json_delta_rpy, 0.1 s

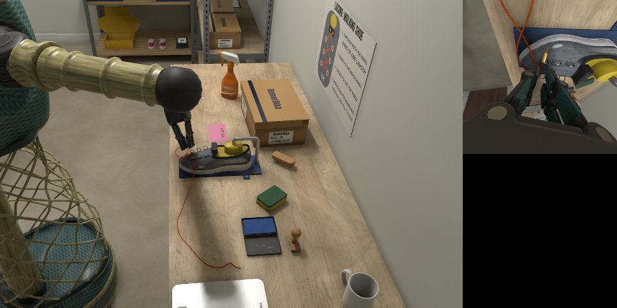R 502 -437 109, -9 -56 -82, 68 -64 36, 15. Base. Camera -181 -1414 1032, 53 57 -63, 75 -66 4

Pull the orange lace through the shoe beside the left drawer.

{"arm": {"position": {"x": 7.2, "y": 6.8, "z": -5.4}, "rotation": {"roll": 0.3, "pitch": 1.5, "yaw": 2.0}, "grip": 0.20}}
